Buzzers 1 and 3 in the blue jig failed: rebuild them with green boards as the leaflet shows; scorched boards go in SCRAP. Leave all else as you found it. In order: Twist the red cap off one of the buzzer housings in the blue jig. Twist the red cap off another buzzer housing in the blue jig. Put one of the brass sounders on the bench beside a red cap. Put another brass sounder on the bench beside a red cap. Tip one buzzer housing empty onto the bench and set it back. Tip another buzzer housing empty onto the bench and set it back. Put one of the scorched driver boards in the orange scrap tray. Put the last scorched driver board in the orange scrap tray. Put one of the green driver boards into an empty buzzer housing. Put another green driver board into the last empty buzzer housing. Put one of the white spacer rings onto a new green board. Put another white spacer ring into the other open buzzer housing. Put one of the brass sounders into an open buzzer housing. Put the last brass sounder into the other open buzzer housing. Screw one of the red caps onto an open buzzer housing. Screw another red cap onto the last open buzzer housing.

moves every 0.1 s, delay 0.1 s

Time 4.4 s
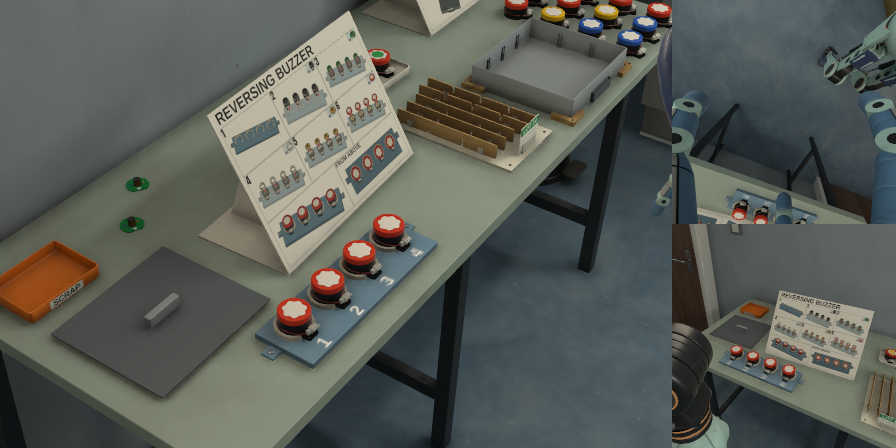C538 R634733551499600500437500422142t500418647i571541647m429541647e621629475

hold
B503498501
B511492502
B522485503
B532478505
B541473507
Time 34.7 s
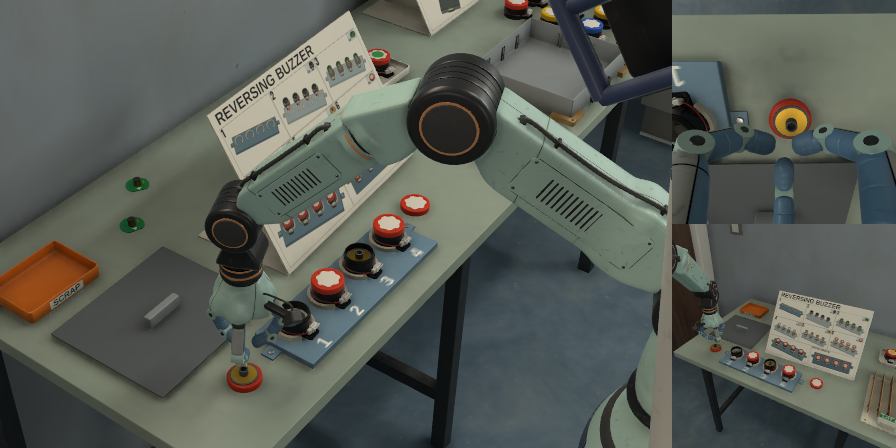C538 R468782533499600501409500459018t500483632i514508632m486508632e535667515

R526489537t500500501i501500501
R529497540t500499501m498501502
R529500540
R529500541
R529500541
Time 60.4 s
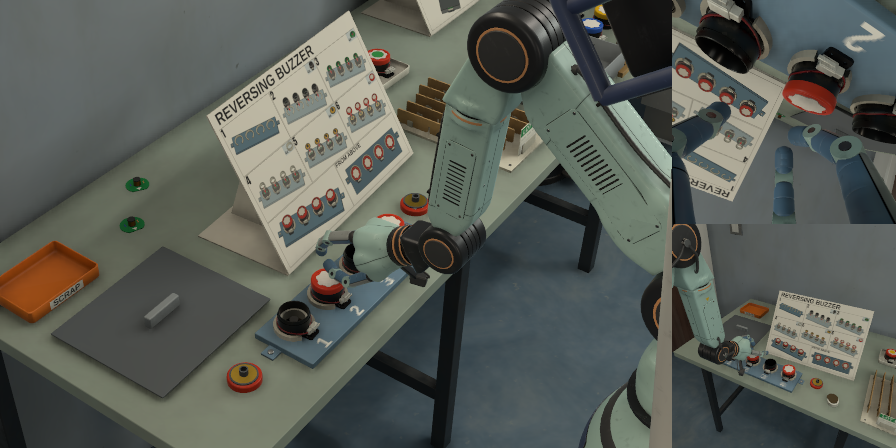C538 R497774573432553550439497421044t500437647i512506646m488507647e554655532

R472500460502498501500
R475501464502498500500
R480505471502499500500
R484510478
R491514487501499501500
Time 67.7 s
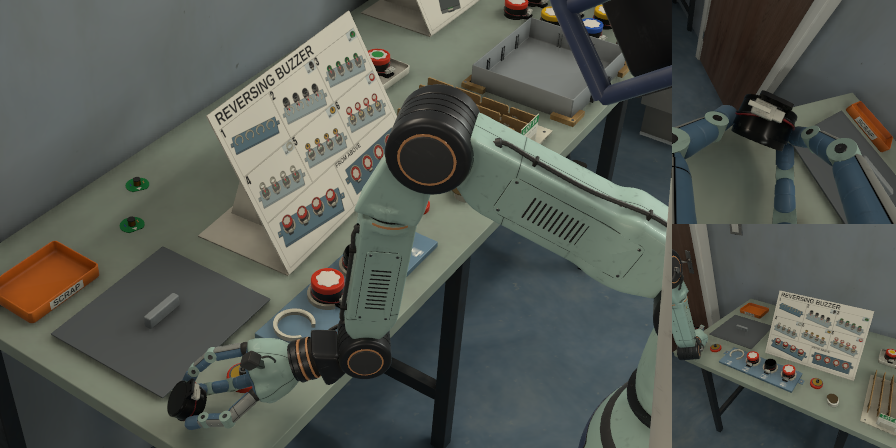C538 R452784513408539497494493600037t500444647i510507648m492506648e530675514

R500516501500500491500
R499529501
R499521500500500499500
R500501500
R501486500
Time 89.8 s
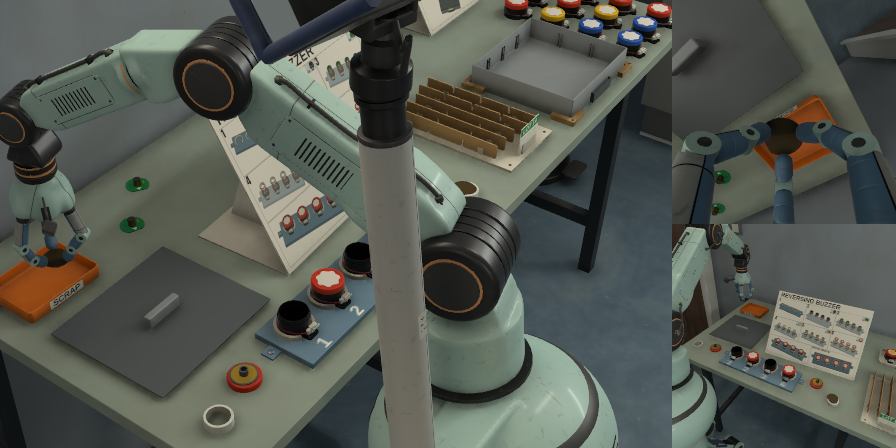C538 R392767568500600500402500518029t500477646i519511646m480511646e467668539

R490501544
R490505542501500501500
R491510536502500503500
R494518524502500503500
R497524511
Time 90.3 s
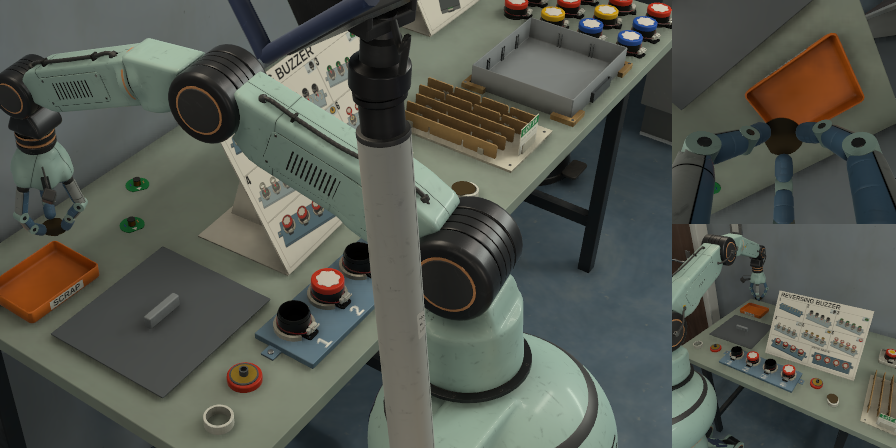C538 R386770589498600501402498517029t500477646i519511646m480511646e463684549

R499522504501500501500
R499516501
R500509500
hold
hold
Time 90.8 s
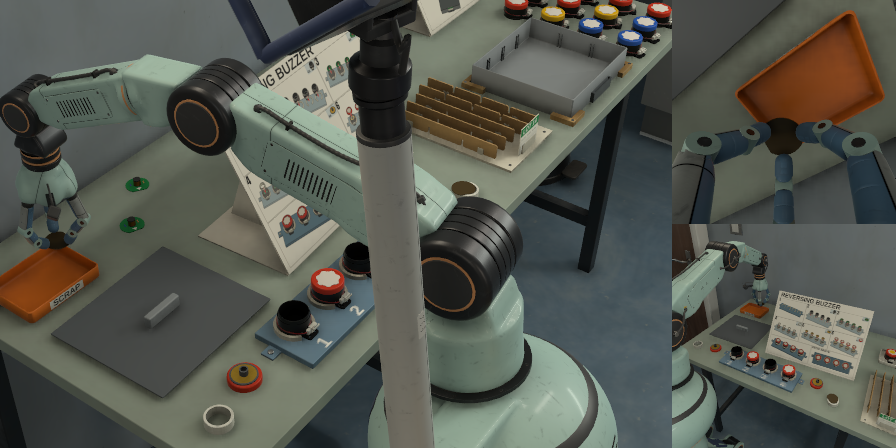C538 R386779591497600502402496517029t500477646i519511646m480511646e462690551

hold
hold
R501510495499500499500
R501519490498500498500
R501522491499500498500
R501520495
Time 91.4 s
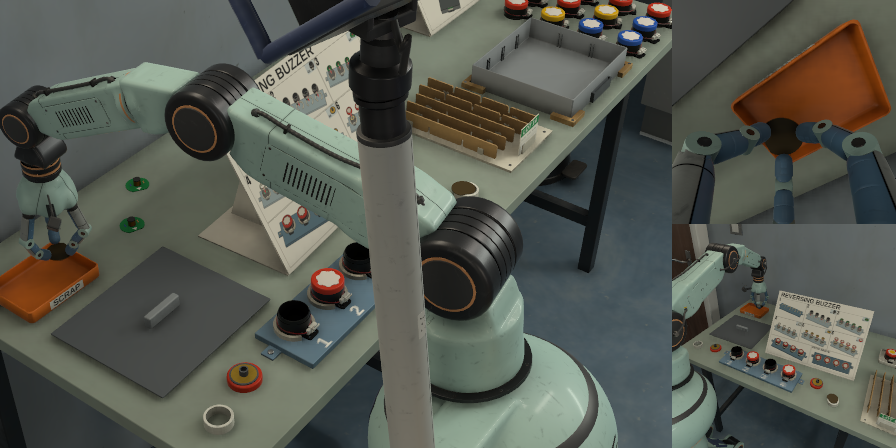C538 R386784588499600500402499517029t500477646i519511646m480511646e461692551

R501516498
R500511499499500500500
R500506500
R500502500
hold
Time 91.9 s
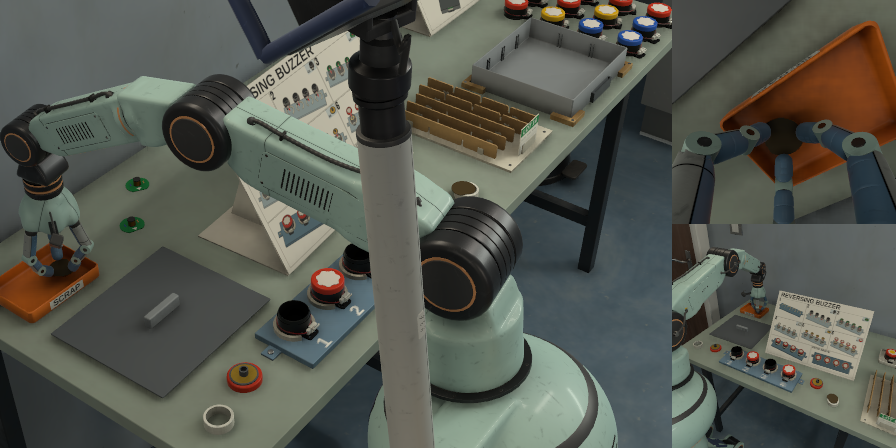C538 R386790587499600500402499517029t500477646i519511646m480511646e460696551

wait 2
Rt500502499i497499498m504498498
Rt500495500i504503500m497502500
Rt500490501i509506501m492505501
Rt500490501i510506501m490506501
Ri507504501m493504501
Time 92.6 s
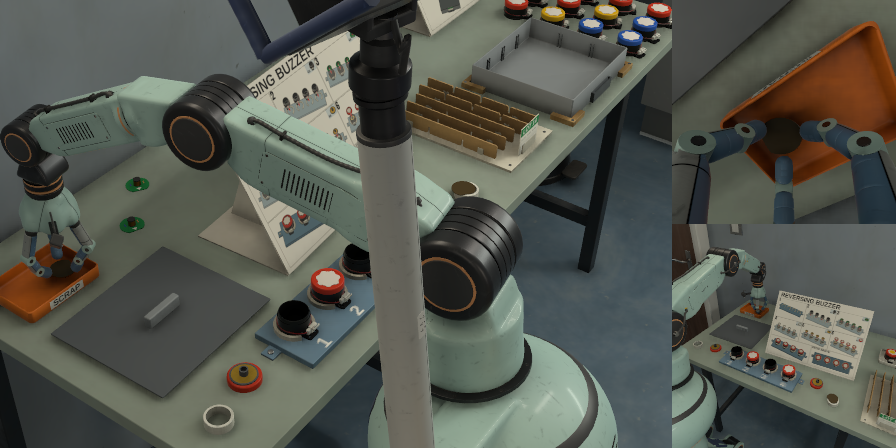C538 R387790587499600500402499517041t500470646i524514646m476514646e460696551

Rt500498500
hold
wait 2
R500484500t500494500i505503500m495503500
R503467500500500499500
R511454497
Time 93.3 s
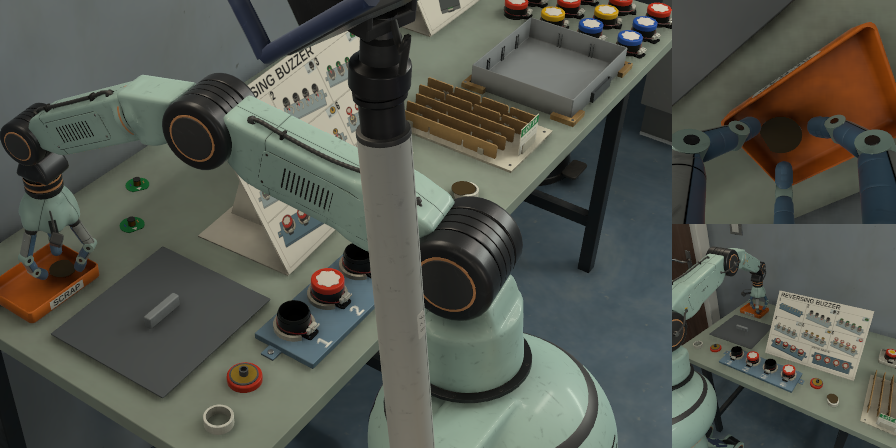C538 R386788587499600500402499517053t500466646i530517647m470517647e460694551

R522449495500501500500
R536453492
R549460489
R555466487
R557469486
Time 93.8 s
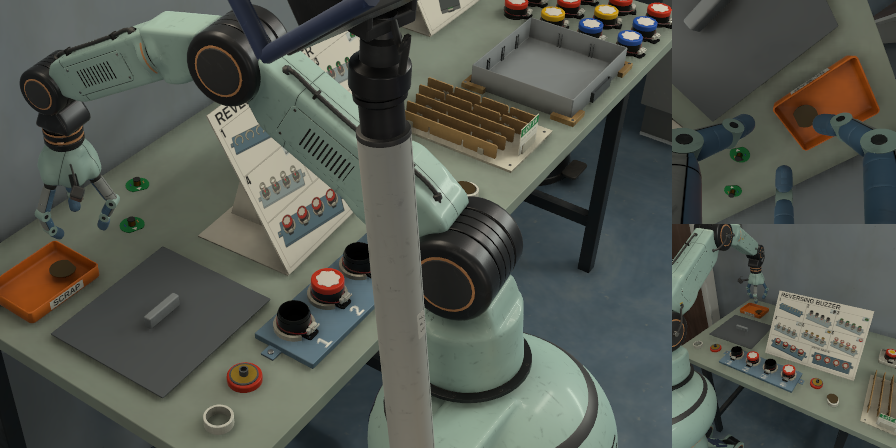C538 R401764584498600500402498518062t500461646i534520647m466519647e473665546

R559470486499501498500
R558471487
R559472488500501499500
R559475491500501499500
R561482499499501498500
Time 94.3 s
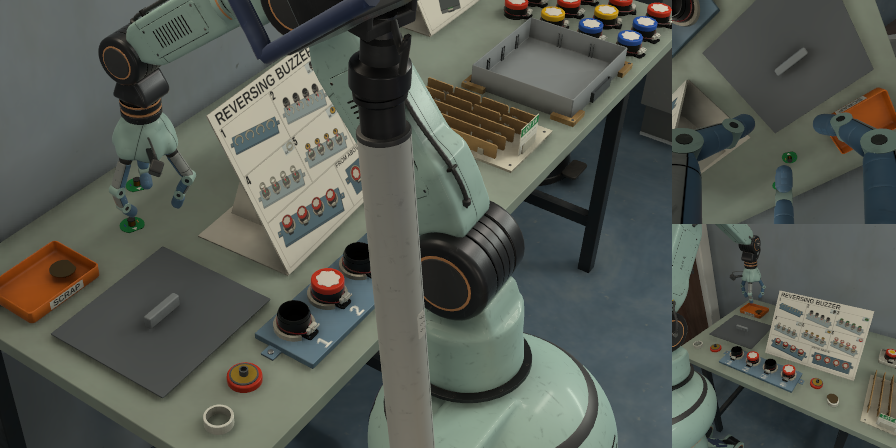C538 R433747577498600501402498520062t500461646i534520647m466519647e497639537

R561490508499501498500
R560501519
R559509528500501499500
R556514533
R555515534500501498500
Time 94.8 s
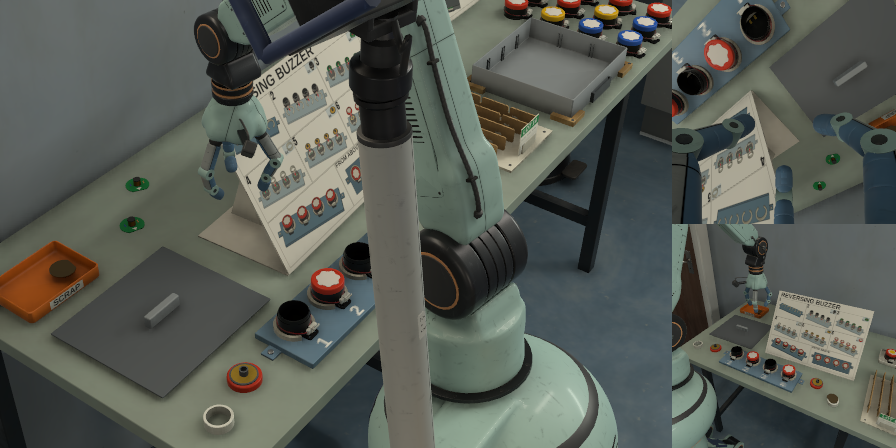C538 R465744584499600500402499521062t500461646i534520647m466519647e515630532

R555516534500501498500
R554516534500501499500
R555517535500501499500
R554516535501501499500
R554516535501501499500
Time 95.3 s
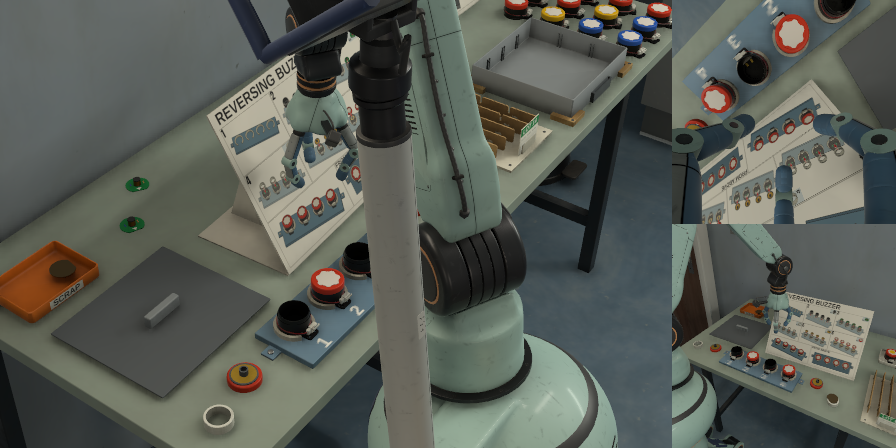C538 R495752603499600499403499523062t500461646i534520647m466519647e519632541

R555516535
R555516534501501499500
R555517535
R555517535500501499500
R554516535500501499500
